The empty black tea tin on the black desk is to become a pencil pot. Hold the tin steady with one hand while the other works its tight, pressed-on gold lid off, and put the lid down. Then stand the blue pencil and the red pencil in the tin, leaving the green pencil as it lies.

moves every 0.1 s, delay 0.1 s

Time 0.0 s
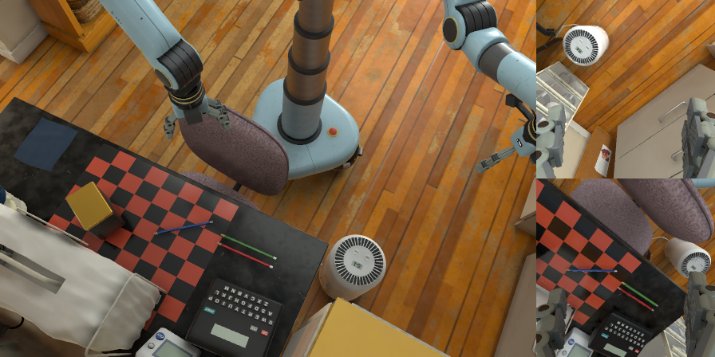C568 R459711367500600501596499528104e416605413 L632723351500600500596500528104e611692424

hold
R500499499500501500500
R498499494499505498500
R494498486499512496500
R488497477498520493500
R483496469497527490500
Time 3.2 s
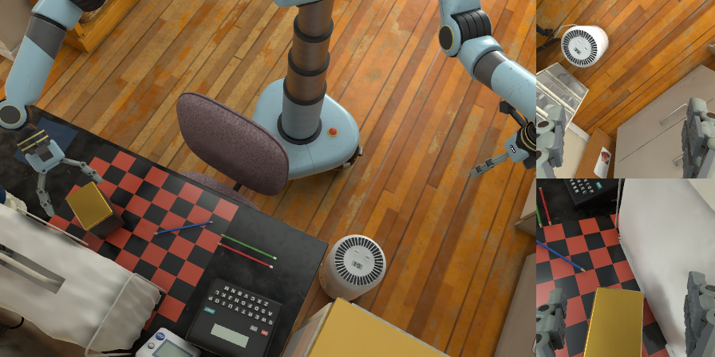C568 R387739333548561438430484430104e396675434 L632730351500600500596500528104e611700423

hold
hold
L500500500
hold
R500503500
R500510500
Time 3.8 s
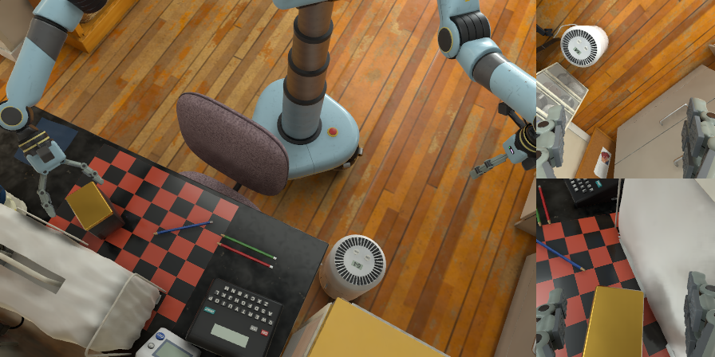C568 R387739333548561438430484430104e396676434 L632730351500600500596500528104e611700423

R500521500
R501533499
R502539498501500500500
R502538498
R502531500501500500500
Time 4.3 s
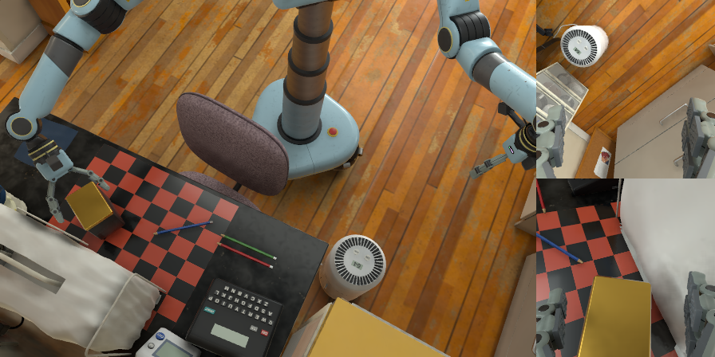C568 R387753333549562438430484430104e405692427 L632730351500600500596500528104e611700423

R501523501
R500514501
R500507500
hold
hold
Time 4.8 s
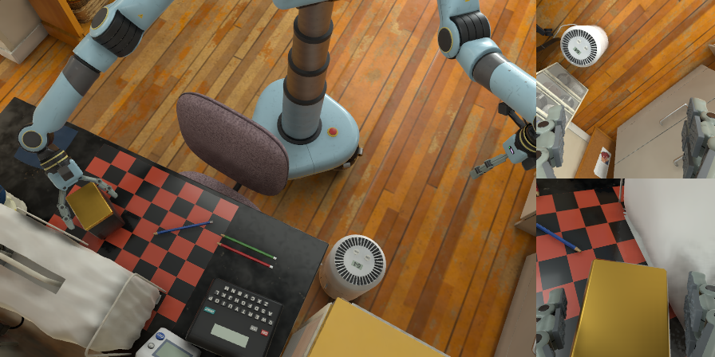C568 R388762332549562438431485430104e411696421 L632730351500600500596500528104e612700423

hold
R500499501500500500460
R500499500500500500460
R500499500500500500460
R500500500500500500460
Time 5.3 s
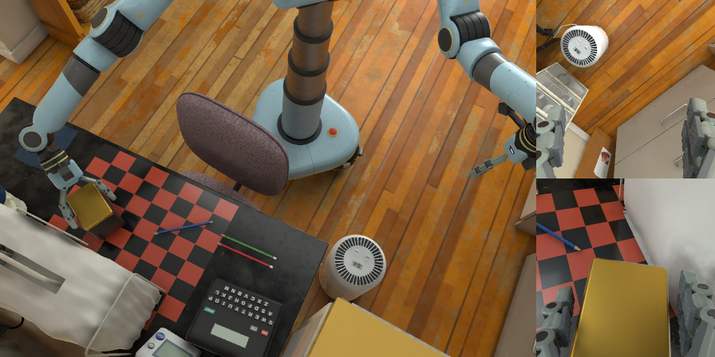C568 R388762332549562438430485430085e410695421 L632730351500600500596500528104e611700423

R500500501500500500460
R500500501500500500490
R500500501500500500490
R500500501500500499490
hold
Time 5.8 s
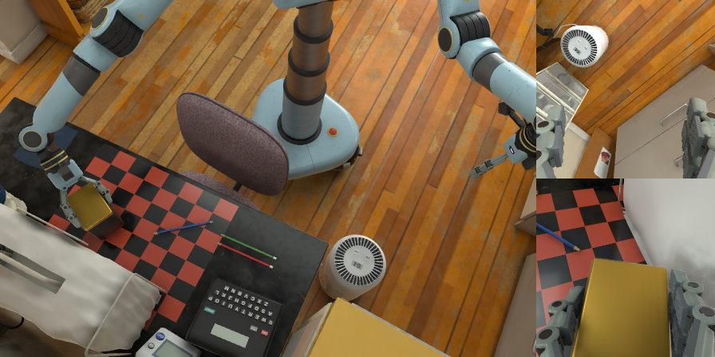C568 R388762332549562438431484430081e411695421 L632730351500600500596500528104e611700423

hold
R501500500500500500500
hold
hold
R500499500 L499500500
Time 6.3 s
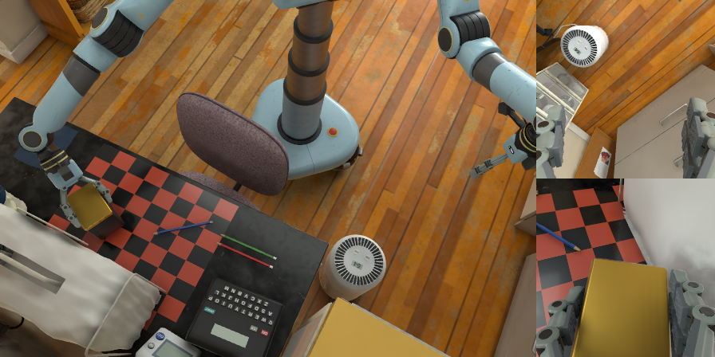C568 R388762332548562438431484430081e410695421 L632730351500600500596500528104e611700423

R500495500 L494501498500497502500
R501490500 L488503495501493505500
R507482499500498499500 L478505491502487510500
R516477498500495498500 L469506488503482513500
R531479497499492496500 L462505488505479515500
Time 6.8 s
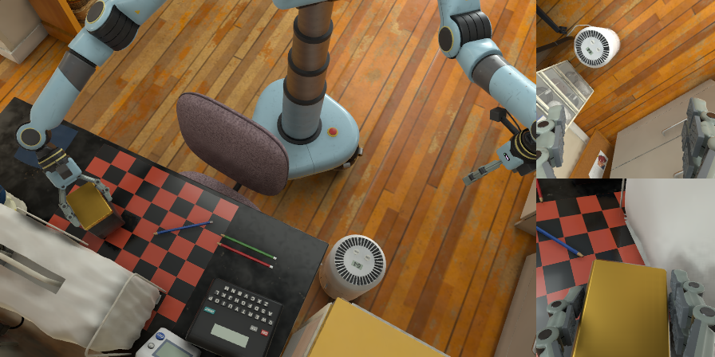C568 R391756332551562440432486428085e406693426 L623733347487599502589511544104e610696421

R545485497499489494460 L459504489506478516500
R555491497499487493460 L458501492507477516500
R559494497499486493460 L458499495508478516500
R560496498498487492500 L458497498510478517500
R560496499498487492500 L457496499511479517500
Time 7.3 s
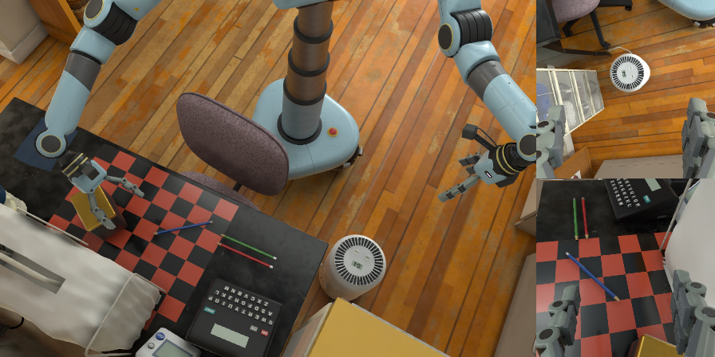C568 R418751330569554452448491415085e407696429 L602733343459591505559523578104e607692418

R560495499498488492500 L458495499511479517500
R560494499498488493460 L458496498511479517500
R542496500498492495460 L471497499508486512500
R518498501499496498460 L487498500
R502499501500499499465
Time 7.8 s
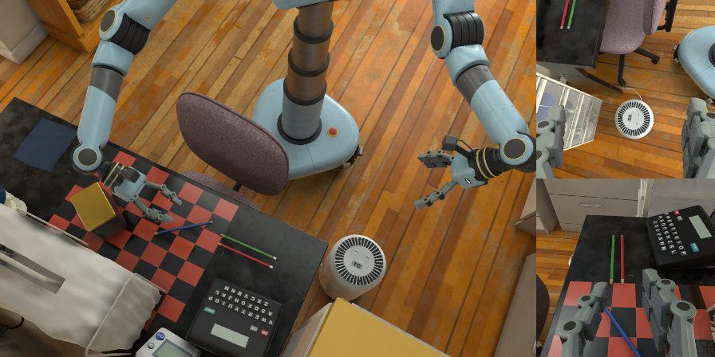C568 R442749331581546463462492408021e412703428 L585732342439579504530519593104e604694418

hold
hold
R494500500500502501508
R486500501500504502524
R474501502501506503500
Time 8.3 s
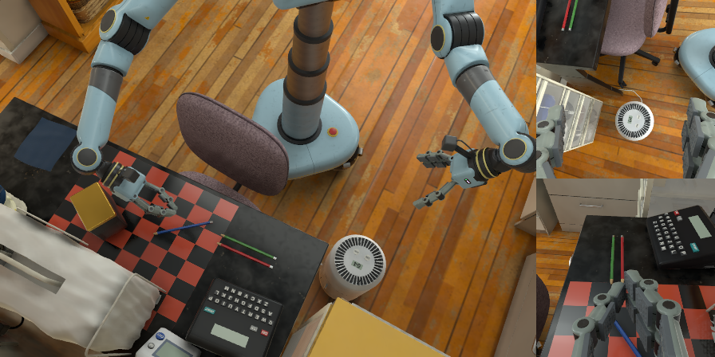C568 R439749331580546461460492409010e411702428 L585732342438579504530520593104e604694418

R465501501501508504533
R459502501502510505500
R457502502501511505525
R456502502501512505500
R456502503501512506532
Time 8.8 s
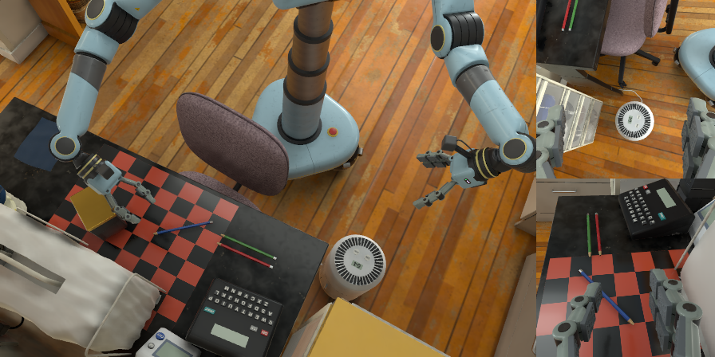C568 R418751331567553449444491417061e405694432 L585732342438579504530520593104e604694418

R456502503501512506500
R457501503501512506523
R458501502501512505500
R461500501501511505518
R469500500500509504500
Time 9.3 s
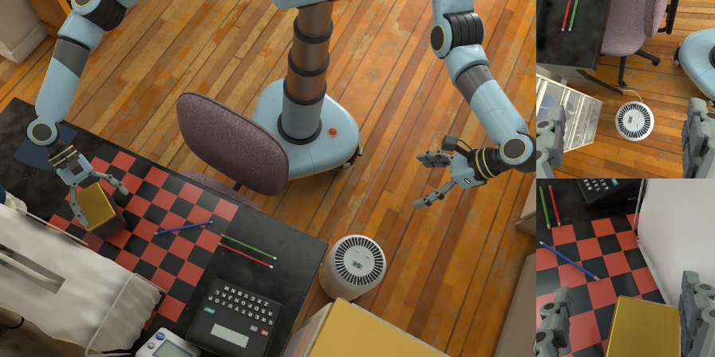C568 R396752332550560438429487431104e400688434 L585732342438579503530520593104e604694418

R479499499500506504500
R490499499500503502500
hold
hold
hold
hold
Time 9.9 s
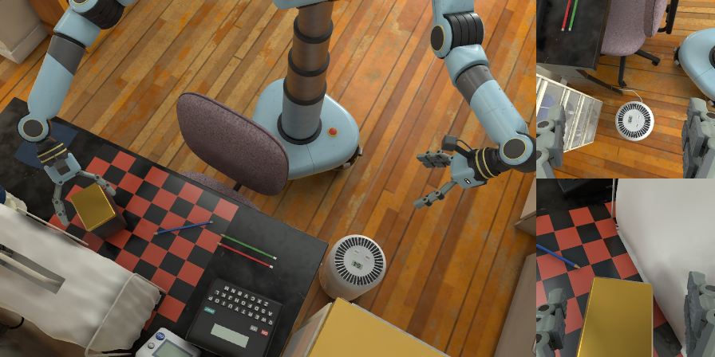C568 R390751331544561435426484435104e400687434 L585732342438579504530520593104e604694418

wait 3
R500504501
R499510501
R499517501
R500520501500499500500
R501517500
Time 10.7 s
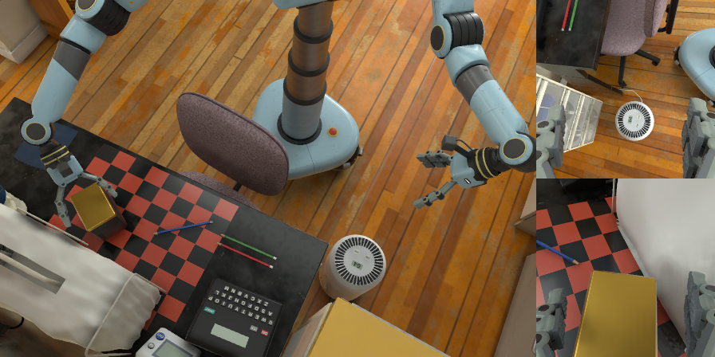C568 R390758332545561435426484434104e404693431 L585732342438579503530520593104e604695418

R501511500
R500506501
hold
hold
R500499500500500500460
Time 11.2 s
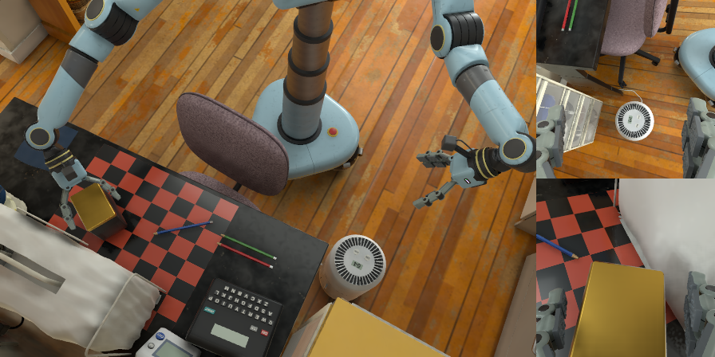C568 R390761331545561435427484434104e406695429 L585732342438579503530520593104e604695418

R500499500500500500460
R500500500500500500460
R500500501500500500460
R500500501500500500460
R500500501500500500490
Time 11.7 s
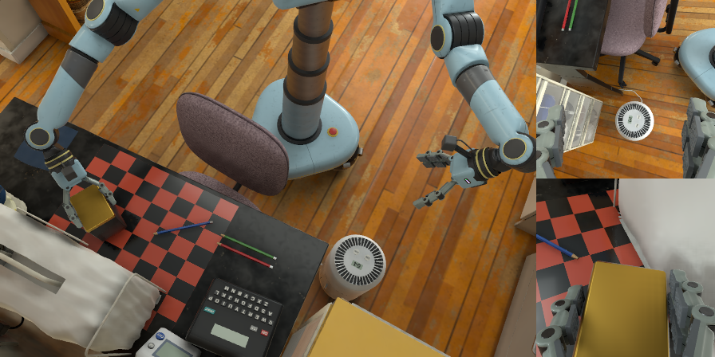C568 R390761331545561435427484434080e406695429 L585732342438579504530520593104e604694418

R500500500501500500490
R500500500501500500490
hold
hold
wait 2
R500495500 L494499500502497502500
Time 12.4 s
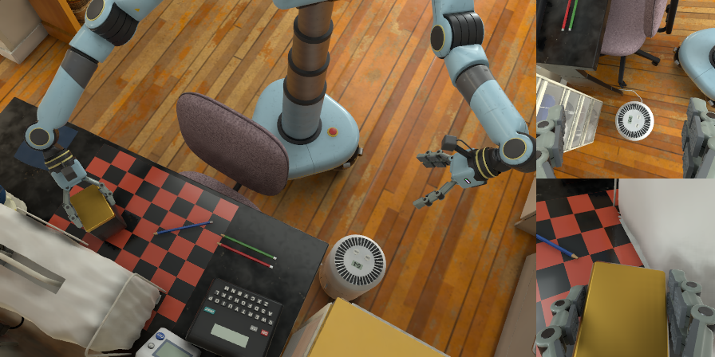C568 R390761331545561435427484434079e406695429 L585732342438579503530520593104e604694418

R501489500 L487498499504493505500
R507482499500498499500 L476497498507489509500
R517478499499496498500 L469496497510485513500
R532480498499492497500 L466496496511483515500
R546485497499489495500 L467496496511483514500
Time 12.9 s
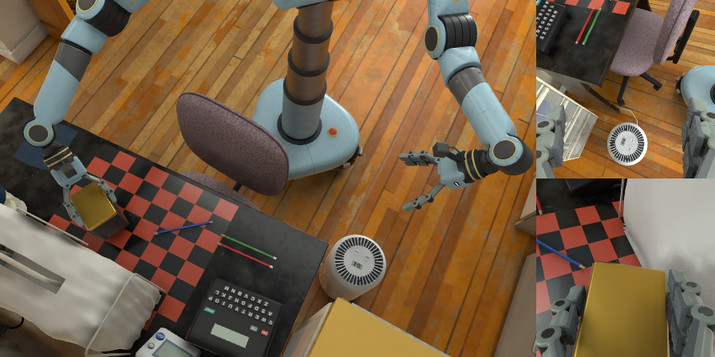C568 R397753331550560438430486430079e402690433 L572730341425566499507509599104e601698420

R555490497499487493500 L475497497508487511500
R559494498498486492500 L484498498505492508500
R560495499498486492500 L493498499502496504500
R560496500498487493500 L498499500
R560495501497488493500
